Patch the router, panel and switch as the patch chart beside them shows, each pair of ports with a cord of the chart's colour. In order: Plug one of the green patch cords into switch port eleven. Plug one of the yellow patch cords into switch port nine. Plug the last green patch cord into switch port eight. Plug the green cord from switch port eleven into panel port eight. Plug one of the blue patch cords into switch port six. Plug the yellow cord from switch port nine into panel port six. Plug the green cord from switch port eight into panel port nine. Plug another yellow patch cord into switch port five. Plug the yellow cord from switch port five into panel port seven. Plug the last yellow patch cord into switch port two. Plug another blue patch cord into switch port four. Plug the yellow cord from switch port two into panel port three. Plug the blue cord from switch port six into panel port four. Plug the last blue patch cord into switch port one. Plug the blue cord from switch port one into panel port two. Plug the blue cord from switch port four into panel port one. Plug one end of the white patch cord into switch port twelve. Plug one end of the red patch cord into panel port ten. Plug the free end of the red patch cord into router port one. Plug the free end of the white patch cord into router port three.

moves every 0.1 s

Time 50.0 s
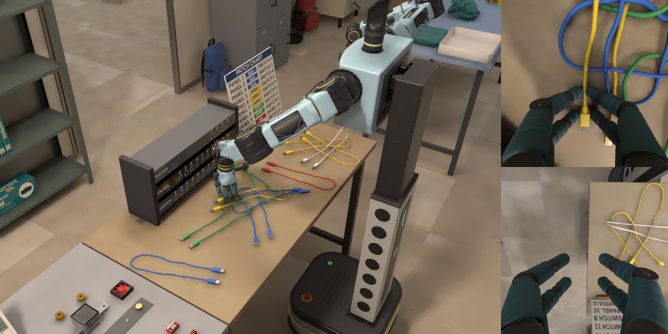C537 R603750741500600500447500415038t519473631i519527631m481527631r481473631e668660721 L475805612500600500545500411002t518509632i519491632m481486632r481516631e500708553

Lt500493499i500507499
Lt500490495i500514493m500514494r500487495
Lt500478487i500532480m500532483r500469484
Lt500468477i500544462m500543467r500457468
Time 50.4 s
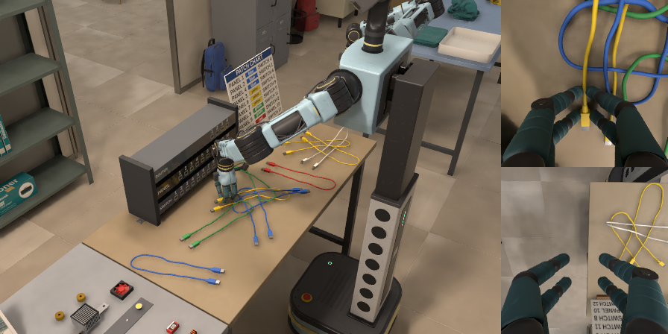C537 R603750741500600500447500415038t519473631i519527631m481527631r481473631e668660721 L475805612500600501545500411001t518509632i519491632m481489631r481514631e500708553

Lt500466476i500546460m500543465r500456466
L502498499
L505488501i500545460
L508477505500503500500
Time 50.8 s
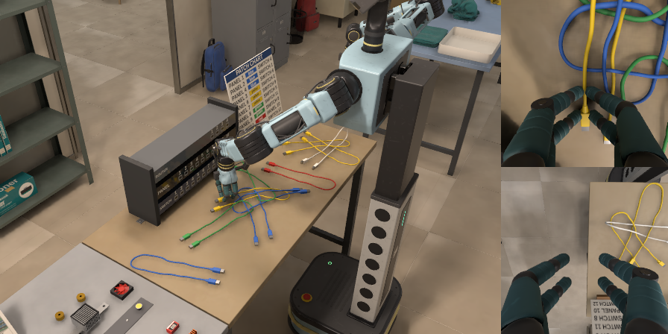C537 R603750741500600500447500415038t519473631i519527631m481527631r481473631e668660721 L476803612500600500545500410000t518508632i519492632m481490630r481513631e500708552

L514469514500515500500
L519468522500530500500
L522473529499545500500e492491513
L520478532499555500500e490492520
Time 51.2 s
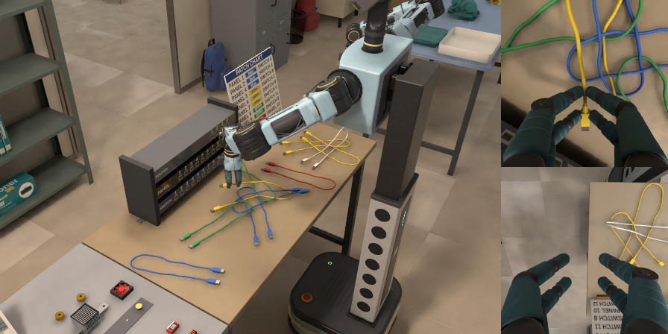C537 R603750741500600500447500415038t519473631i519527631m481527631r481473631e668660721 L482793620499600500509500400000t518508632i519492632m481490630r481513631e498705552

L511482536499560500500
L501485538500558499500
L491489545500543499500
L486496549500525499500
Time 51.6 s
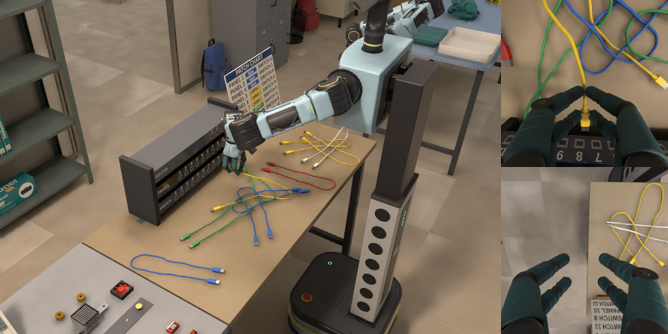C537 R603750741500600500447500415038t519473631i519527631m481527631r481473631e668660721 L482788635500600500449500414000t518508632i519492632m481490630r481513631e495703563

L487506543500510500500
L490514531
L495513516501500501500
hold
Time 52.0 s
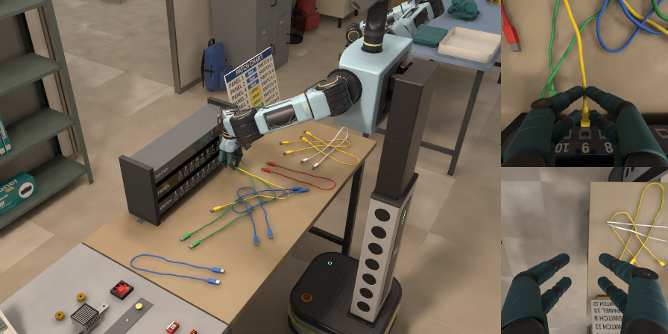C537 R603750742500600500447500415038t519473631i519527631m481527631r481473631e668660721 L478792645500600499444500417000t518508632i519492632m481490630r481513631e495707576

L500502500
hold
hold
L498500500
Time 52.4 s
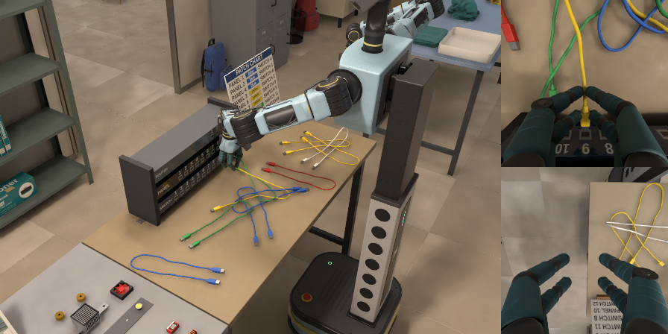C537 R603750741500600500447500415038t519473631i519527631m481527631r481473631e668660721 L478793645500600500445500417000t518508632i519492632m481490630r481513631e495707577

L496499502500501500500
L494499503
L492499504
L491500505
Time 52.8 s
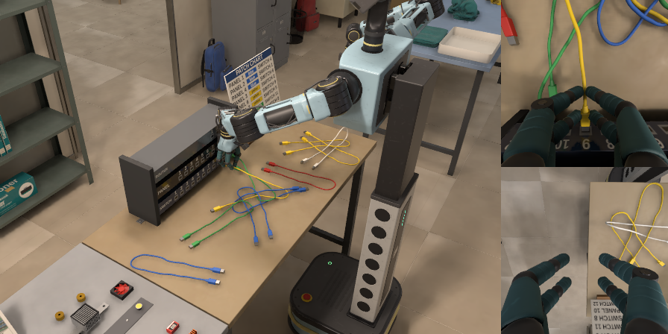C537 R603750741500600500447500415038t519473631i519527631m481527631r481473631e668660721 L476793647500600500444500417000t518508632i519492632m481490630r481513631e495707578

L490500505
L490500506
L490499506
L493500504
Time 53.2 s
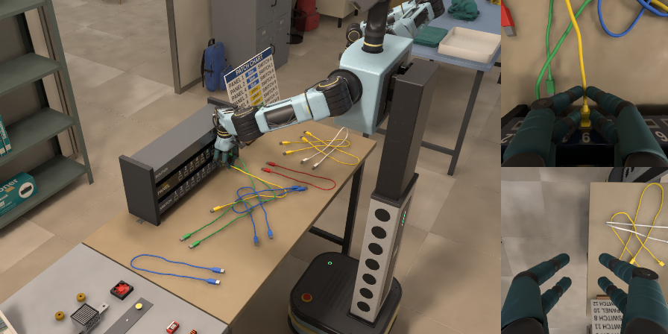C537 R603750741500600500447500415038t519473631i519527631m481527631r481473631e668660721 L473793648501600499444500417000t518508632i519492632m481490630r481513631e496708582

L494500503501500501500
L496500501
L498500500
hold
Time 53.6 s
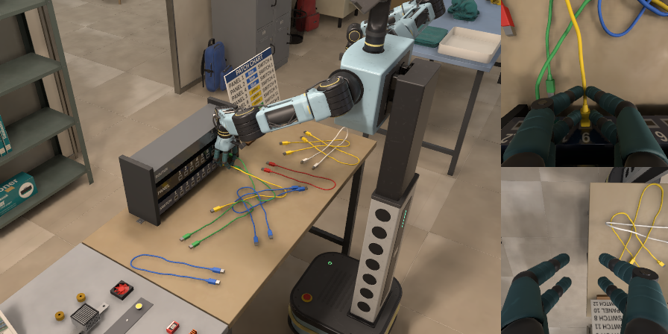C537 R603750741500600500447500415038t519473631i519527631m481527631r481473631e668660721 L473793648500600500444500417000t518508632i519492632m481490630r481513631e496708582

L498499500
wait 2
L499500500t500467477i500545461m500542466r500457467
L501498498t500478485i500534474m500532478r500467478
L503489493t500500496i500506493m500506495r500492495e496491490
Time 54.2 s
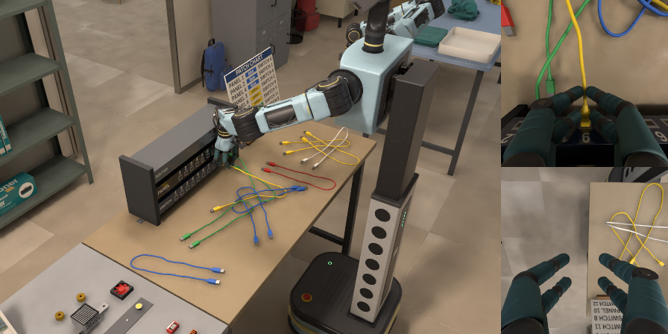C537 R603750741500600500447500415038t519473631i519527631m481527631r481473631e668660721 L474793648500600500444500417000t518509632i519492632m481490631r481513631e496708581

L505479485t500516499i500484499m500486500r500512500
L512475467t500519500i500479500m500483500r500515500
L518476448t500519501i500478501m500482500r500518501
L519488434500498500500t500508501i500489501m500490501r500510501
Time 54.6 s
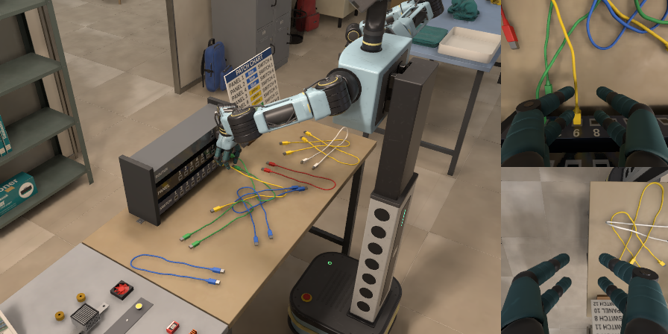C537 R603751742500600499447499415038t519473631i519527631m481527631r481473631e668659721 L475787642499600500444500417028t518523631i519479631m481478631r481522630e494703569

L513497429500495499500m500497500r500503500
L499504429500484499500t500499500
L484506430499472499500i500501500r500499500
L472507432499461499500
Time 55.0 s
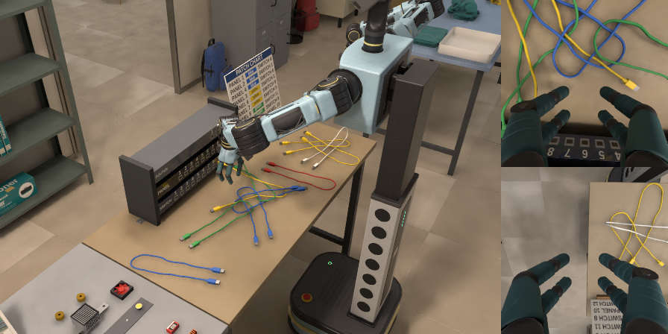C537 R603750741500600500447500415038t519473631i519527631m481527631r481473631e668660721 L477786616499600501458500409039t518527631i519472631m481472631r481527631e498699548

L466506434500455499500e513487467
L463506435500453499500m500501500
L462505437500453500500
L461507438500453500500
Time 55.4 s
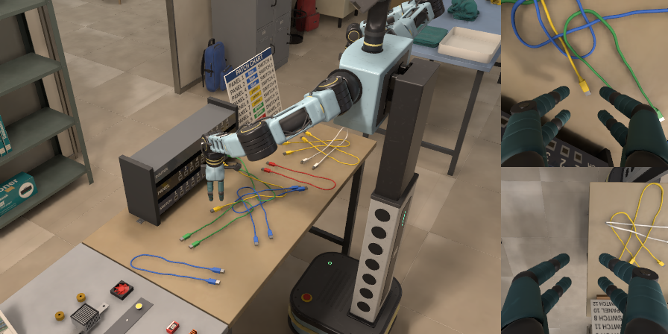C537 R603750741500600500447500415038t519473631i519527631m481527631r481473631e668660721 L465788593500600501511501401038t518527631i519473631m481472631r481527631e503695538

L462509438499454501500
L463513440499458501500
L466517444499465501500
L473520455500477501500
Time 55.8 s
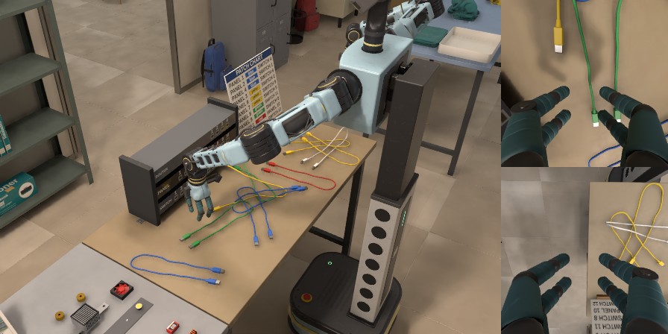C537 R603750741500600500447500415038t519473631i519527631m481527631r481473631e668660721 L452793573500600500559500419038t518527631i519473631m481473631r481527631e504696536

L481520468500488501500
L490514483
L496506493
hold
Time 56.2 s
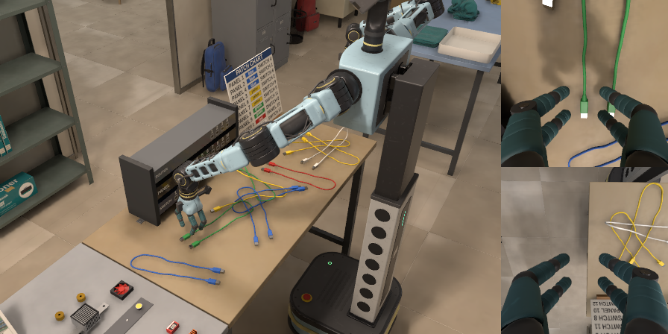C537 R603750741500600500447500415038t519473631i519527631m481527631r481473631e668660721 L446798564500600501567500426038t518527631i519473631m481473631r481527631e504699538

hold
hold
hold
hold
L501499501
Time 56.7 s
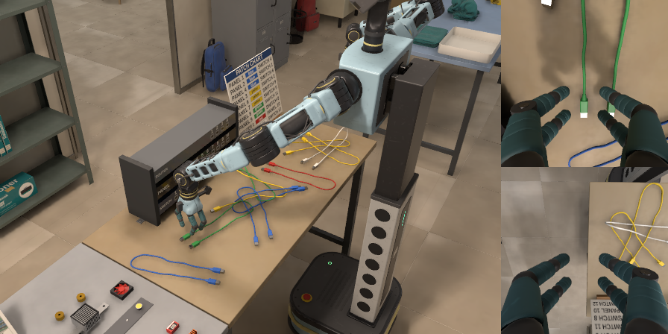C537 R603750741500600500447500415038t519473631i519527631m481527631r481473631e668660721 L446798564500600500567500426038t518527631i519473631m481473631r481527631e504699538

hold
hold
hold
L501507500t500495500i500505500m500504500r500496500
L501515501500501500500
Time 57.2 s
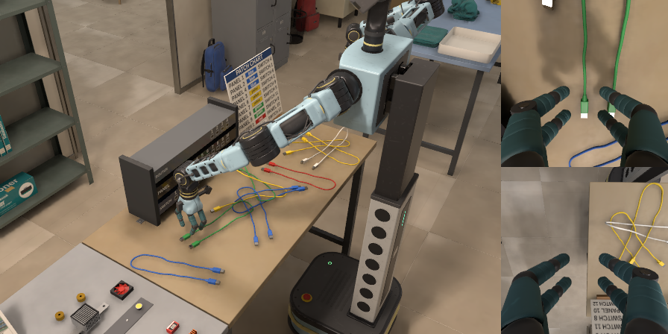C537 R603750741500600500447500415038t519473631i519527631m481527631r481473631e668660721 L446798564500600500567500426038t518527631i519473631m481473631r481527631e504699538

L501519501i500505500m500504500r500496500
L501518501t500495500i500505500m500504500r500496500
L501512499t500496500i500505500m500504500r500496500
L501507499t500495500i500505500m500504500r500496500
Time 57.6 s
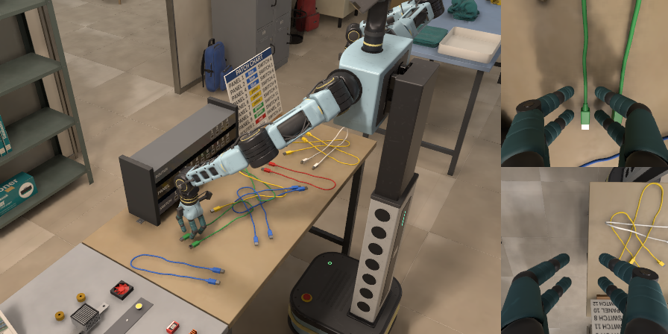C537 R603750741500600500447500415038t519473631i519527631m481527631r481473631e668660721 L446805565500600500566500425024t518520631i519479631m481478631r481522631e503703541

Lt500495500i500505500m500504500r500496500
Lt500496500i500505500m500504500r500496500
Lt500496500i500505500m500504500r500496500
Lt500495500i500505500m500504500r500496500
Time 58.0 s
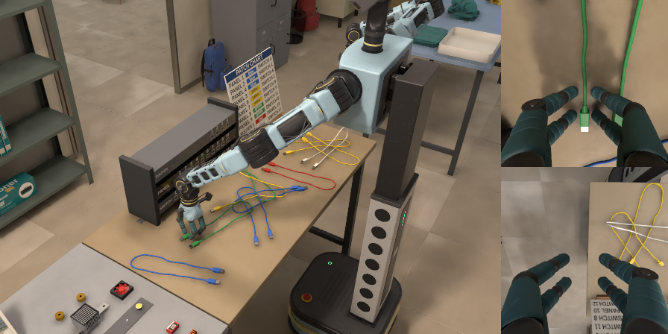C537 R603750741500600500447500415038t519473631i519527631m481527631r481473631e668660721 L447806565500600500566500425015t518516631i519484631m481482631r481518631e503704542

Li500505500m500504500r500496500
Lt500495500i500505500m500504500r500496500
Lt500495500i500505500m500501500r500499500
Li500505500m500498500r500502500
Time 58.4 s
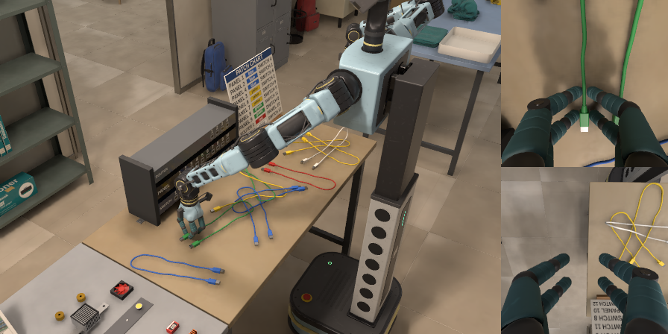C537 R603750741500600500447500415038t519473631i519527631m481527631r481473631e668660721 L447806565500600500566500425004t518510631i519490631m481486631r481514631e503704542

Lt500495500i500505500m500498500
Lt500495500i500506500
Lt500494499i500507499
L501500500t500495499i500505499
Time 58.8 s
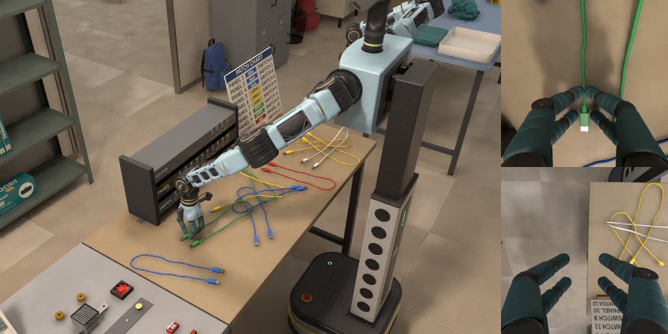C537 R603750741500600500447500415038t519473631i519527631m481527631r481473631e668660721 L447805565500600500566500425000t518508633i519492633m481484631r481516631e503703542

Lt500486493i500521489m500518493r500482493
Lt500474484i500537474m500535480r500466480
Lt500466475i500546458m500543467r500457468
Lm500541468
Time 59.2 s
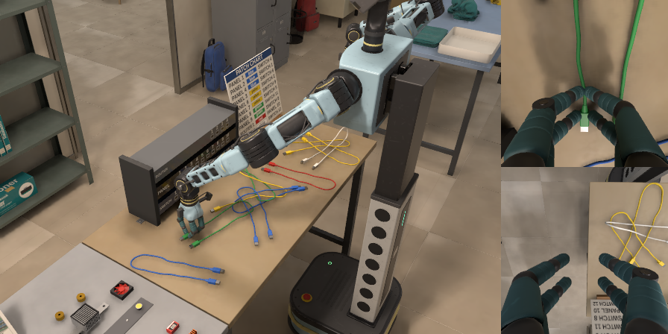C537 R603750741500600500447500415038t519473631i519527631m481527631r481473631e668660721 L447805565500600500566500425000t518507632i519493632m481489630r481512630e503703542

Li500545459
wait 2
L503487503
L507475510500502500500
L517465525500511500500
L527464540500523500500e502480487
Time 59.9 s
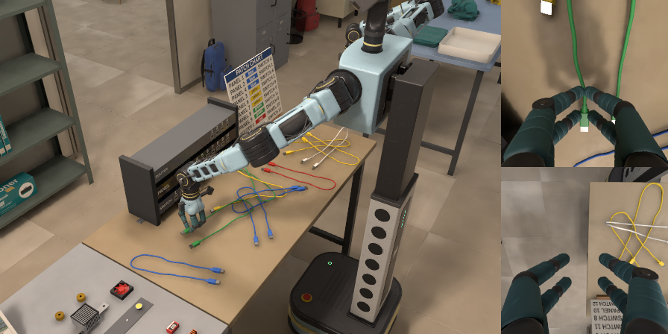C537 R603750741500600500447500415038t519473631i519527631m481527631r481473631e668660721 L449799568500600500564500423000t518507632i519493632m481489630r481512630e504699538

L535470553500536499500e500485494
L539478560500545499500e495493504
L542486564500550499500e492499511
L542490565500551499500
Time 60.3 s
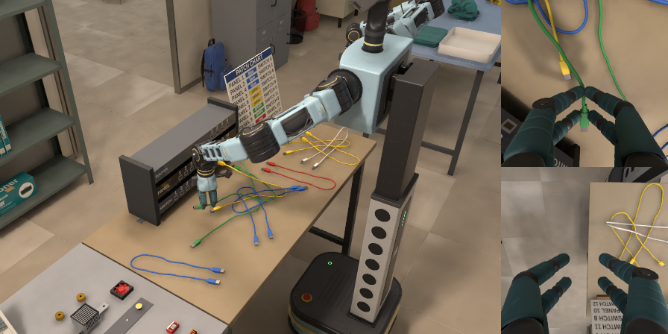C537 R603750741500600500447500415038t519473631i519527631m481527631r481473631e668660721 L461790588500600500520500402000t518507632i519493632m481489630r481512630e503696537

L542492565500551499500
L540492566500550499500
L535492568501543500500
L525493569501533500500
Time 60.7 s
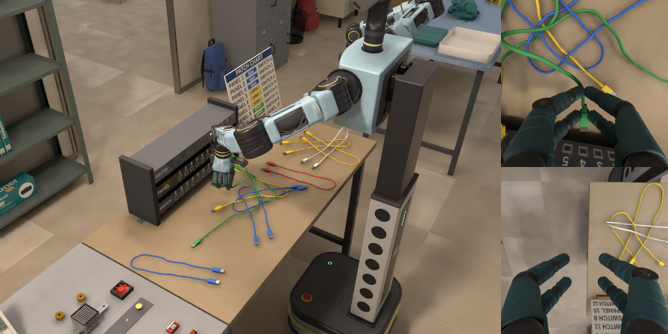C537 R603750741500600500447500415038t519473631i519527631m481527631r481473631e668660721 L473788608500600499468499405000t518507632i519493632m481489630r481512630e499699547

L509498570501519500500e484511556
L495505566500509500500
L489513552
L490518535
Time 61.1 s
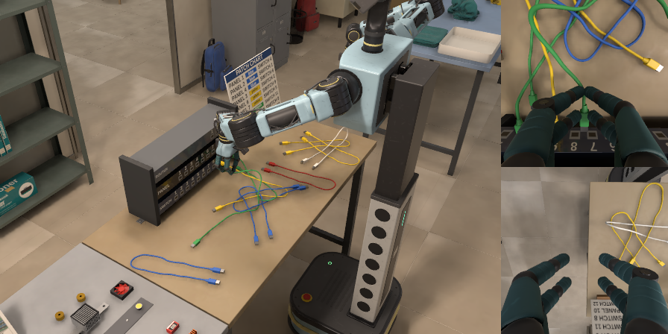C537 R603750741500600500447500415038t519473631i519527631m481527631r481473631e668660721 L475789634500600499446499416000t518506632i519493632m481489630r481512630e494703566

L495515517
L498508505
hold
hold
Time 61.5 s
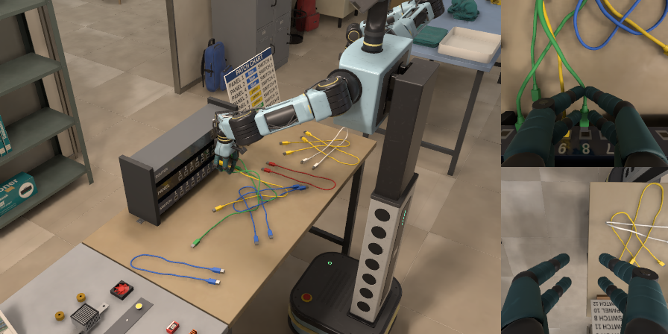C537 R603750741500600500447500415038t519473631i519527631m481527631r481473631e668660721 L474793639500600500446500416000t518506632i519493632m481489630r481512630e494705572

hold
hold
hold
hold
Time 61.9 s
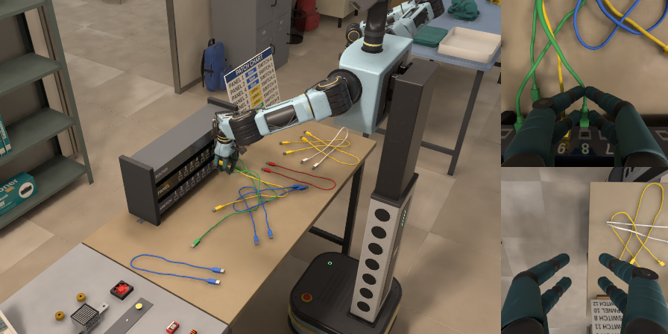C537 R603750741500600500447500415038t519473631i519527631m481527631r481473631e668660721 L474793639500600500447500415000t518506632i519493632m481489630r481512630e494705572

L500500498
hold
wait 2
L498499500
L496499501
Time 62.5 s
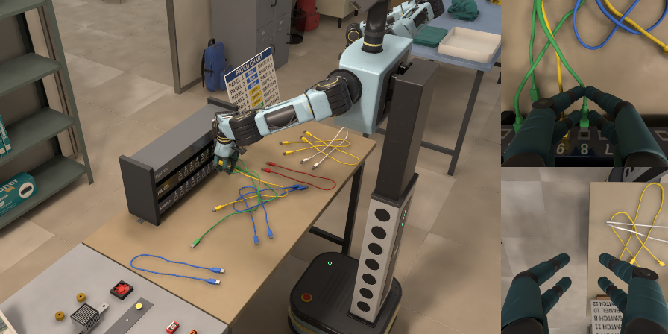C537 R603750741500600500447500415038t519473631i519527631m481527631r481473631e668660721 L473793638500600500447500415000t518506632i519493632m481489630r481512630e494705572

L494499502
L493499503
L492499504
L491499506r500460469
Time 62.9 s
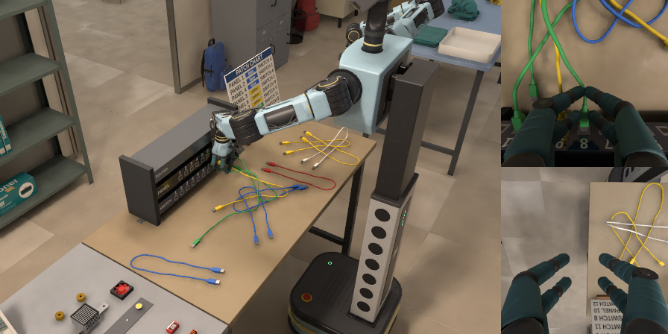C537 R603750741500600500447500415038t519473631i519527631m481527631r481473631e668660721 L471793640500600500447500415000t518506632i519493632m481489630r481512630e494706574

L489499506
L489499507t500468476
L491499505501500500500
L494500503
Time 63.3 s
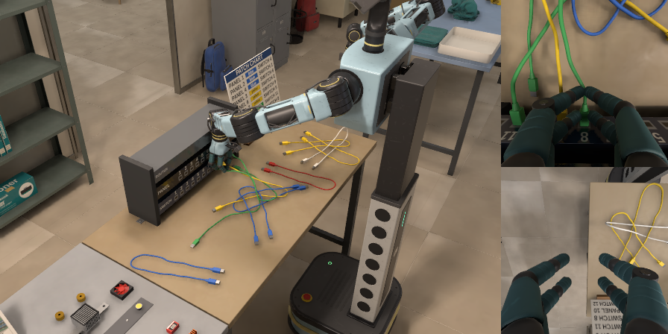C537 R603750741500600500447500415038t519473631i519527631m481527631r481473631e668660721 L469792641500600499447500415000t518506632i519493632m481489630r481512630e495706577

L496500501
L498500500
hold
L498500500
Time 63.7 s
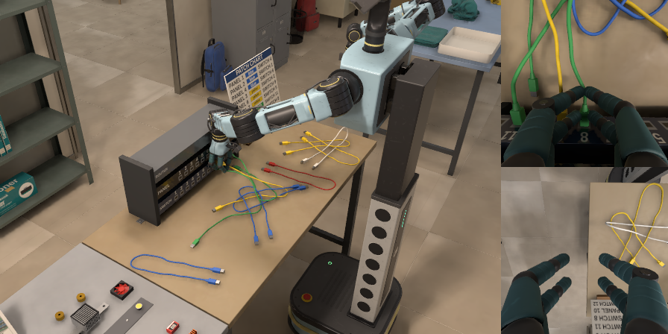C537 R603750741500600500447500415038t519473631i519527631m481527631r481473631e668660721 L469792641501600500447500415000t518506632i519493632m481489630r481512630e495706576

hold
hold
L499500500t500472479i500541465m500536473r500463473
L501498499t500489491i500521485m500519489r500481489
L509487500t500512499i500491498m500494500r500505500
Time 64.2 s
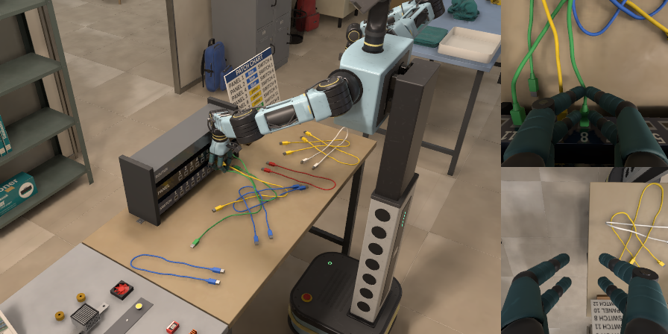C537 R603750741500600500447500415038t519473631i519527631m481527631r481473631e668660721 L469792641500600500447500415000t519508631i519493631m481488630r481513630e495706576

L520476501t500520500i500479499m500485501r500515501
L544475503500503500500t500522501i500476500m500482501r500516501
L564486504500506500500t500514501i500482501m500486502r500513501e499495491
L575509506500511500500t500504500i500493501m500494501r500506501e502506501
